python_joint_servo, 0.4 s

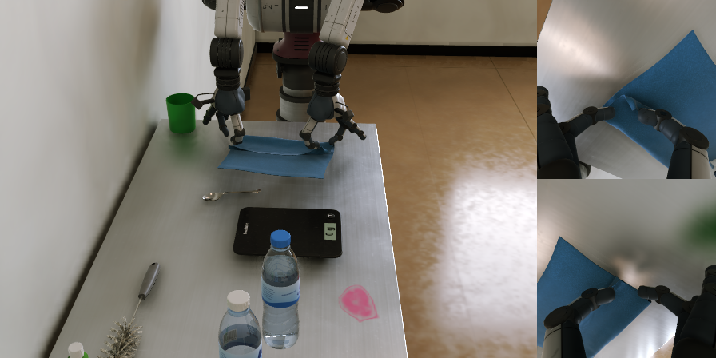R joints 143 -13 2 107 16 -31 143, 510 -170 924, 0 0 -100, -84 -54 0, 28, tips 0 -24 129, 23 103 129, 0 22 131, -23 98 133. L joints 138 -10 19 96 -13 -36 154, 531 72 922, 1 0 -100, 56 -83 1, 28, tips 0 24 129, 23 -102 129, 0 -22 130, -23 -102 129. Torso joints 207. Camera 2088 52 1748, -86 -7 -51, -7 100 -1
right.servo_j([2.496, -0.228, 0.027, 1.866, 0.287, -0.540, 2.504])
right.gripper.move(0.028)
right.move_thumb(0.000, -0.024, 0.129)
right.move_index(0.023, 0.103, 0.129)
right.move_middle(0.000, 0.022, 0.131)
right.move_ring(-0.023, 0.098, 0.133)
left.servo_j([2.402, -0.168, 0.330, 1.682, -0.228, -0.624, 2.689])
left.gripper.move(0.028)
left.move_thumb(0.000, 0.024, 0.129)
left.move_index(0.023, -0.102, 0.129)
left.move_middle(0.000, -0.022, 0.130)
left.move_ring(-0.023, -0.102, 0.129)
torso.move(0.207)

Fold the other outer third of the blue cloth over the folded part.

right.servo_j([2.488, -0.146, 0.074, 1.760, 0.087, -0.626, 2.180])
right.move_ring(-0.023, 0.102, 0.129)
left.servo_j([2.357, -0.081, 0.411, 1.557, -0.379, -0.760, 2.356])
left.move_index(0.023, -0.103, 0.129)
left.move_middle(0.000, -0.023, 0.130)
